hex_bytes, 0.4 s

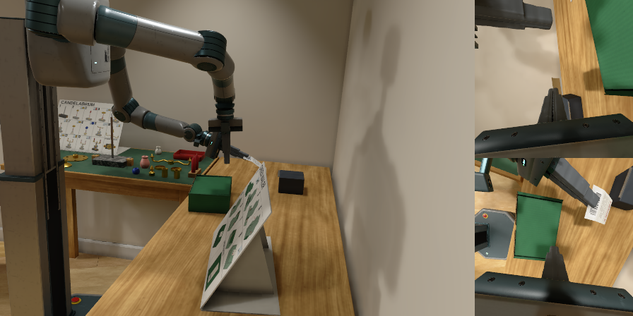R -17 422 1523, 9 100 0, 100 -9 -2, 0. L 57 437 1655, 90 28 -32, -29 96 1, 0. Base. Camera 610, 1 26 97, 100 -6 0

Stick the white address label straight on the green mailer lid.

7FD807802800800800FFFB9A8565AD74579C7BCFFF800800800
